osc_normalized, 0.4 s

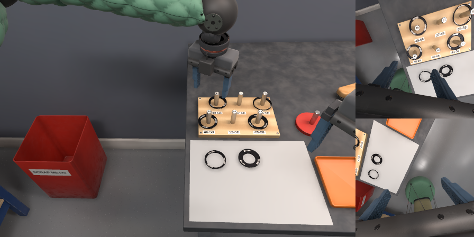R 639 -49 1109, 0 0 -100, 0 -100 0, 110. L 703 313 980, 0 0 -100, 38 -93 0, 72. Camera 341 -50 1441, 37 54 -75, 80 -60 -4

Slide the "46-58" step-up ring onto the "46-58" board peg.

done
